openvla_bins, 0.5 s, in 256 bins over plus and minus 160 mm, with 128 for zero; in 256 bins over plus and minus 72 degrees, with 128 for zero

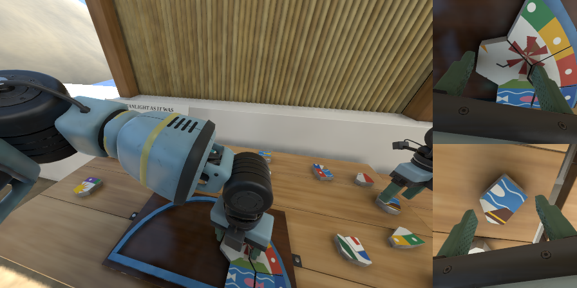R 554 160 443, 0 84 54, 99 -8 12, 75. L 48 232 336, 0 83 55, 90 24 -37, 74. Base. Camera 425, 0 -84 -55

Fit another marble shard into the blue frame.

128 128 128 128 128 128 173 126 119 123 128 128 128 171 128 128 128
